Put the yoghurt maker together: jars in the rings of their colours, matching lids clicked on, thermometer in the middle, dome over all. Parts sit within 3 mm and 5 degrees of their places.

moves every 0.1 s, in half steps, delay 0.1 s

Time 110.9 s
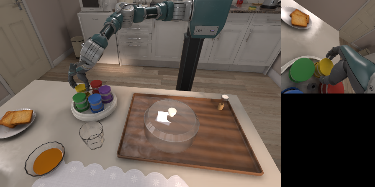C539 R423606396498600498408499538065t515506624i524586626m506586625r490542557l478541552e477539463

R504494502l501498504
R504488498500496500500r500498503l500500504
R506480492500488500500t500506500i500494500m500494500r500499505l500500504
R505474484500480500500t500512500i500489500m500489500
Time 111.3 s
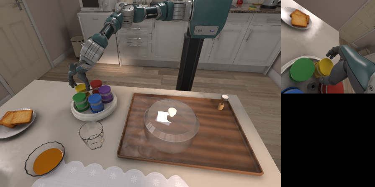C539 R423605395498600498407499538068t515505624i524589625m506588625r490540562l479539557e477539463

R507472476502474500500t500512500i500488500m500488500
R508474469502468500500t500511500i500488500m500488500
R510480463502464500500t500510500i500488500m500489500
R510488463500462500500t500509500i500494500m500494500
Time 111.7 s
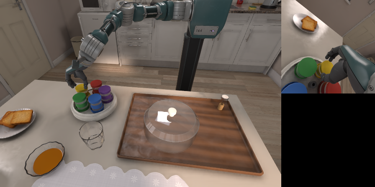C539 R424600390499600499402499521044t515517624i524576626m506575626r490540566l478539560e477537464

R508496464500462500500t500503500i499495500m500496500
R508502466500464500500t500503500
R508504466502466498500t500502499i499497499m500497499
R510504469500470498500t500502500i500499500m500499500
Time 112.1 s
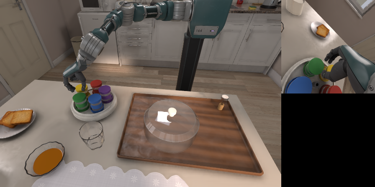C539 R425599384499600499400499498029t515524625i524568626m506569626r490540566l478539560e478538463

R509504477500476500500
R505504490500484500500
R504508496500492500500e505502490
R504518498500496500500
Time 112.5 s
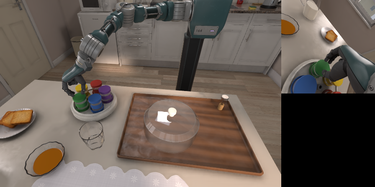C539 R426600378500600500402500479026t515526624i523567625m506567626r490540566l478539560e478539462

R504526500
R504530502
R502538504
R502544504
